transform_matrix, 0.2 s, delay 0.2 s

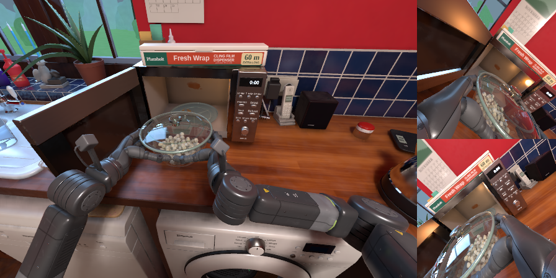R 502 47 1069, 57 79 -23, 81 -58 1, 96, tips 15 -20 118, 19 123 114, 3 119 117, -12 114 117, -28 111 97. L 505 140 1070, 49 -84 -23, -86 -50 -1, 96, tips 14 18 119, 19 -122 115, 3 -117 119, -13 -113 118, -28 -110 98. Base. Head 0 34. Camera 107 1 1389, 80 0 -60, 0 -100 0
right matrix: 0.128 0.812 0.570 0.502 0.195 -0.584 0.788 0.047 0.972 0.010 -0.233 1.069; gripper: 0.096; thumb: 0.015 -0.020 0.118; index: 0.019 0.123 0.114; middle: 0.003 0.119 0.117; ring: -0.012 0.114 0.117; little: -0.028 0.111 0.097
left matrix: 0.106 -0.864 0.492 0.505 -0.206 -0.503 -0.839 0.140 0.973 -0.012 -0.231 1.070; gripper: 0.096; thumb: 0.014 0.018 0.119; index: 0.019 -0.122 0.115; middle: 0.003 -0.117 0.119; ring: -0.013 -0.113 0.118; little: -0.028 -0.110 0.098
base: 0.000 0.000 0.000
head: 0.000 0.600

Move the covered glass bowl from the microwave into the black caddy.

right matrix: 0.117 0.816 0.566 0.501 0.196 -0.577 0.793 0.049 0.974 0.018 -0.228 1.071; thumb: 0.016 -0.017 0.119; index: 0.020 0.118 0.116; middle: 0.004 0.117 0.118; little: -0.028 0.112 0.098
left matrix: 0.095 -0.866 0.490 0.505 -0.208 -0.499 -0.841 0.138 0.973 -0.022 -0.228 1.072; thumb: 0.016 0.016 0.119; index: 0.022 -0.117 0.117; middle: 0.004 -0.115 0.120; ring: -0.013 -0.114 0.118
base: -0.051 0.000 0.010
head: -0.002 0.599
